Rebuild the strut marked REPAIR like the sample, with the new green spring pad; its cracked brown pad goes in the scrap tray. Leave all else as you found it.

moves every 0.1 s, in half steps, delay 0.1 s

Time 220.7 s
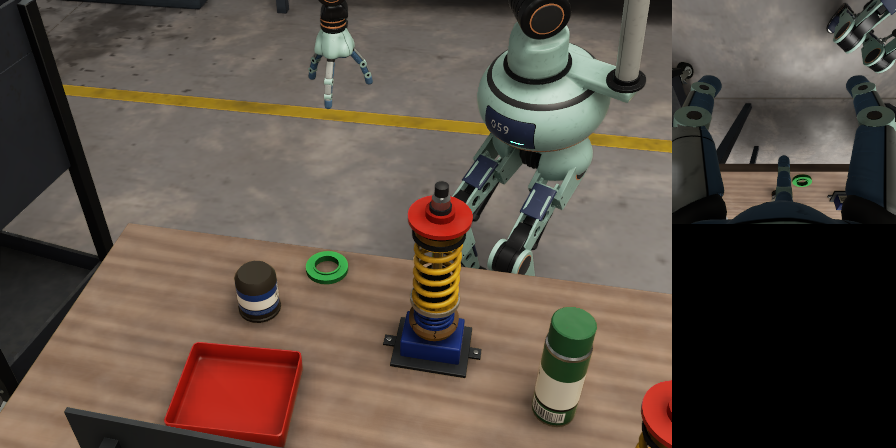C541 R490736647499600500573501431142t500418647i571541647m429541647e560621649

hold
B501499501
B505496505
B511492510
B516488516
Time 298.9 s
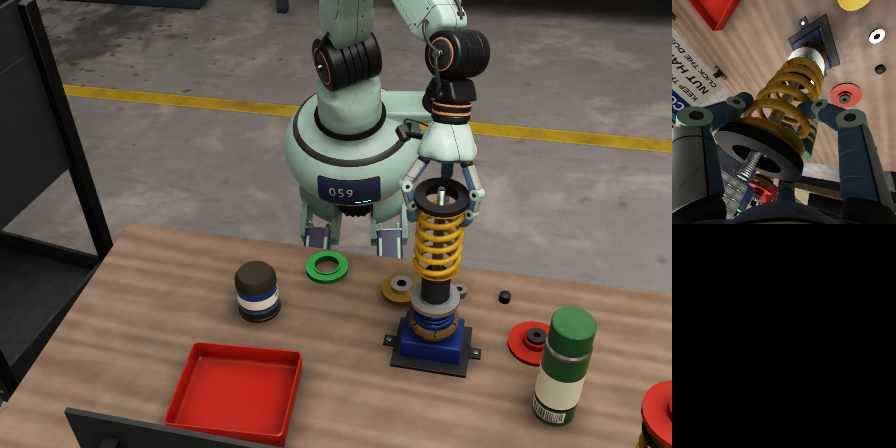C541 R534694480491592461595520524059t500453647i521512644m467524646e503610578

R494418502
R496418502i498500499m509481496
R496416500
R496418500i499500499m509480495
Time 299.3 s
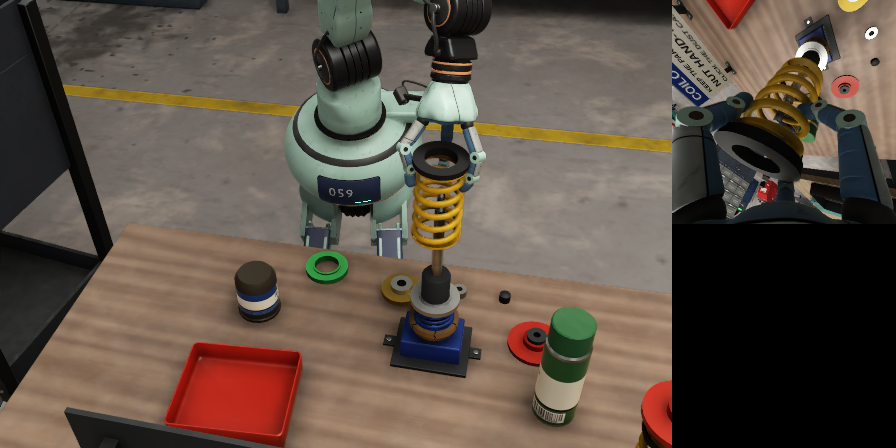C541 R533679480491592461595520525059t500453646i520513643m466523646e502609582

R494416502
R494418502
R496424502
R496434502
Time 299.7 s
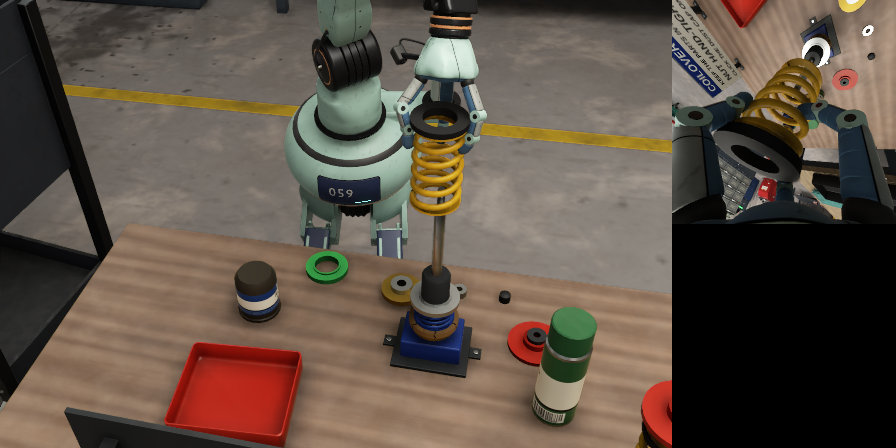C541 R532659480491592461595520525060t500453646i521513643m465522646e501608583

R490444503
R478458505i501500500m511481495
R463470511
R449484515498502500500
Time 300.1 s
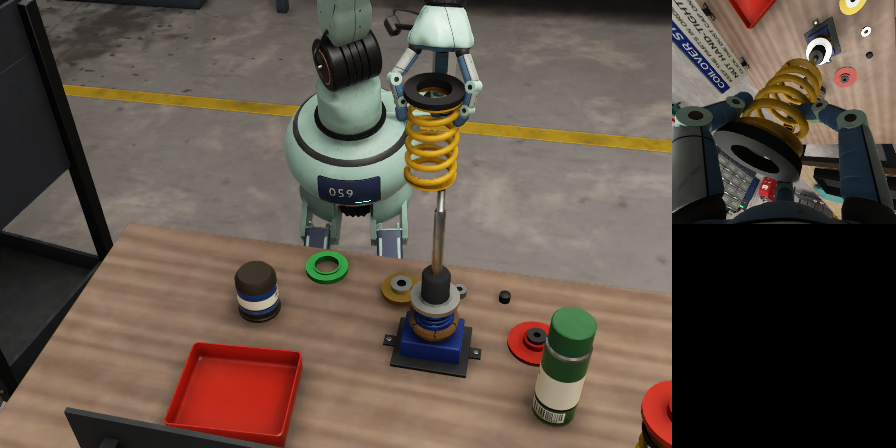C541 R529651481491592461595520525060t500453646i521513643m465522646e500608584

R439504518498504500500
R437524518498504500500
R441542518500506500500
R449552515500506500500
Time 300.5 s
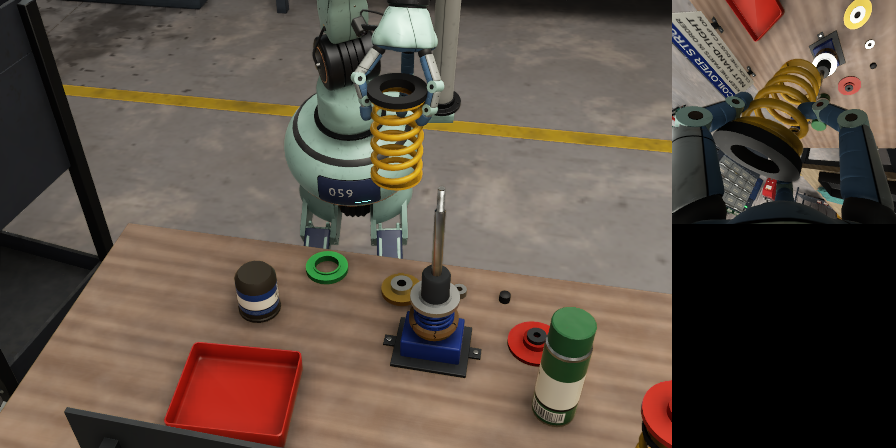C541 R514656485490591461596520521061t500452646i522513643m464522646e496606593

R457560513498508502500
R465564512498508502500
R469568512500508500500
R473570510500510500500
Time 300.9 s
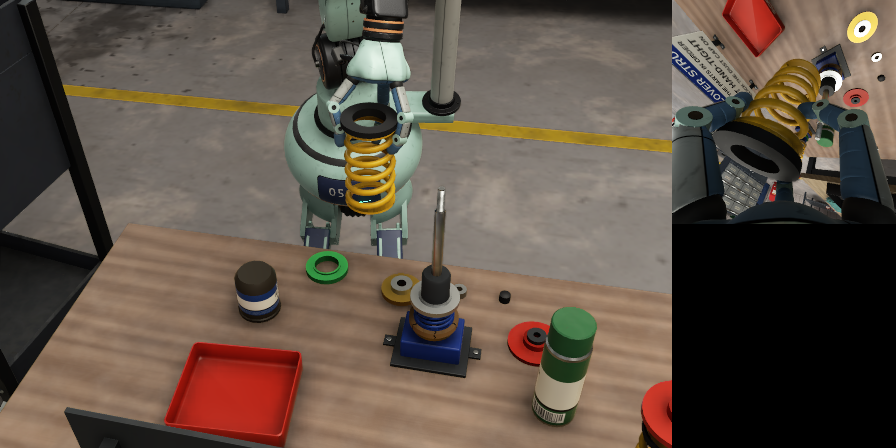C541 R505671488487591461597520516061t500452646i522513643m464522646e495605597

R476570508498510502500
R480572507498508502500
R482572507500508500500
R484574507500510500500
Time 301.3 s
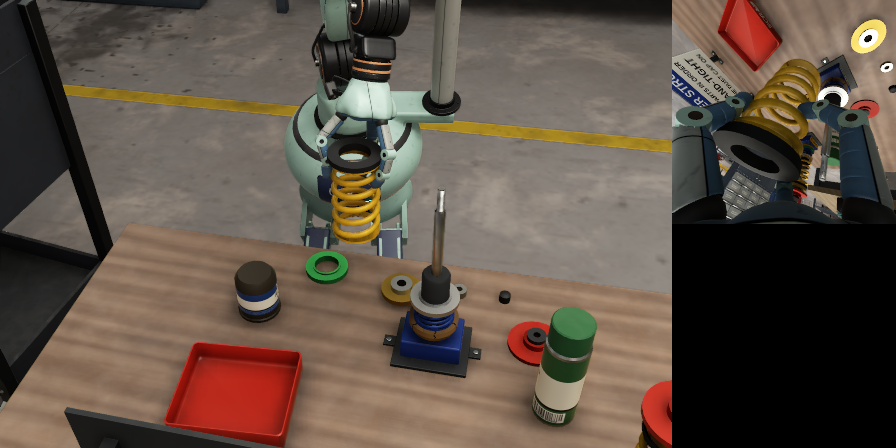C541 R501686489484591462597521510061t500452646i522513643m464522646e496605596

R486572505498510500500
R490572505498510500500
R490574505500510500500
R490574505500508500500
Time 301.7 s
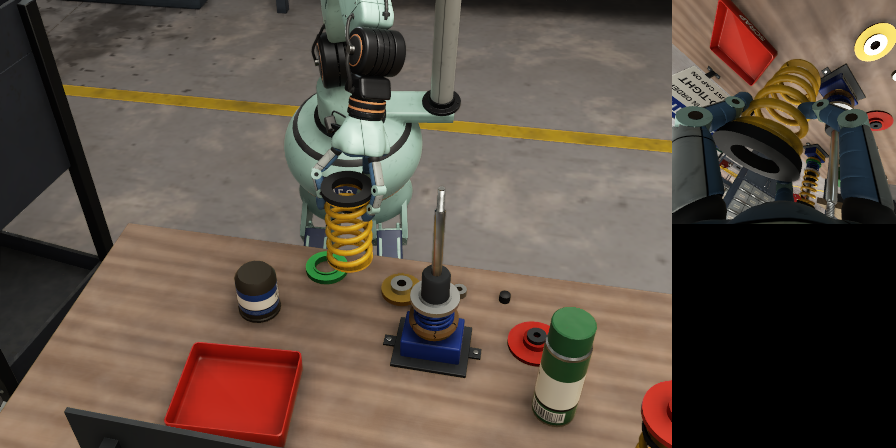C541 R498703490482591463598521502061t500452646i522513643m464522646e497606590

R492574505498508502500
R494574504498508502500
R496574502498506500500
R496574502500506500500
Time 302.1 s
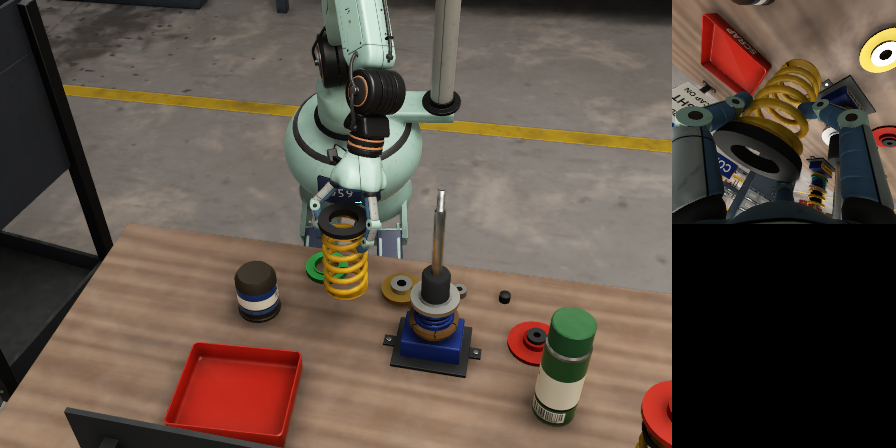C541 R496721490479591464598521496061t500452646i522513643m464522646e498609581

R498574502500504500500
R498572502498504500500
R498564502
R500552502
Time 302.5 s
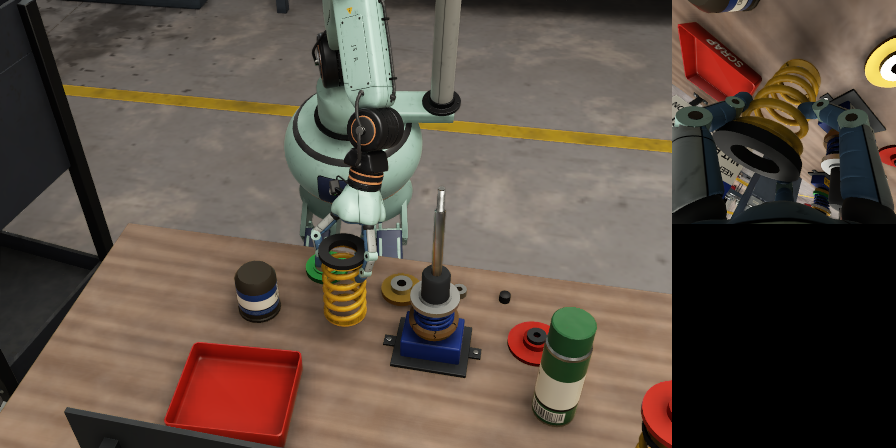C541 R496740490478591465598521493061t500452646i522513643m464522646e500615566

R500536502
R500522502
R500508502i500499501
hold
